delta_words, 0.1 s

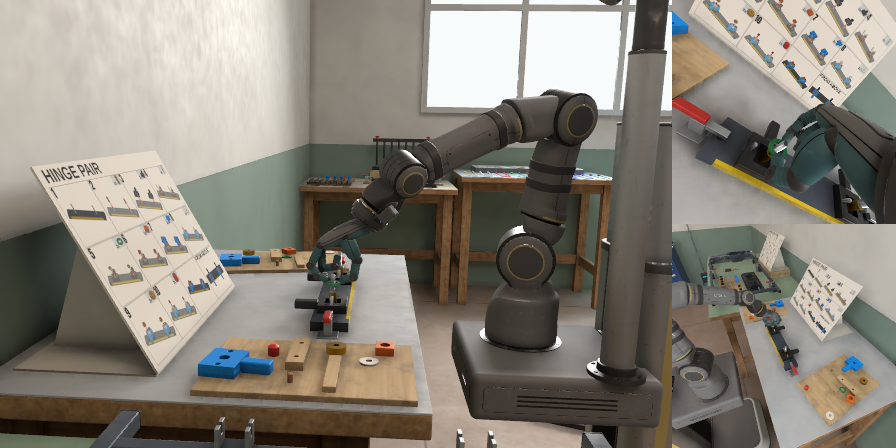R 0 270 997, -3 99 -10, -97 0 24, 10, tips 14 23 90, 15 54 92, 6 37 56. Base. Camera 327, 0 17 99, 100 -2 0

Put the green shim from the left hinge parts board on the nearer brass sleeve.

R down 7 away 1 close 3t500501499i501497498m500500500 B500500500
